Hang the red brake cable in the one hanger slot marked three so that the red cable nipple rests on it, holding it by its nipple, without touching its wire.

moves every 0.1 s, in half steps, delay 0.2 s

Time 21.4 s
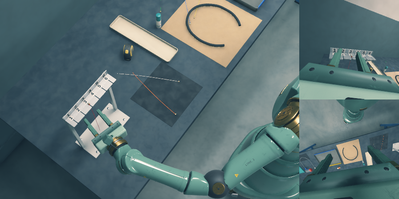C565 R620772482500600500435499424110e678747515 L441813381437503578578500563043e546821321

hold
hold
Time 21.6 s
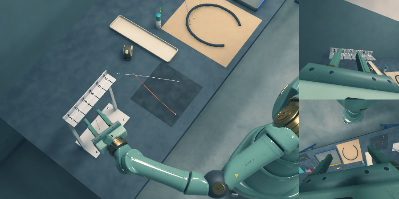C565 R620772482500600500435499424110e678747515 L441813381437503578578500563043e546821321

hold
hold
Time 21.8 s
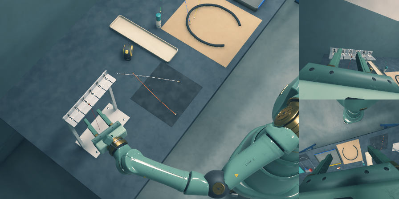C565 R620772482500600500435499424110e678747515 L441813381437503578578500563043e546821321

done
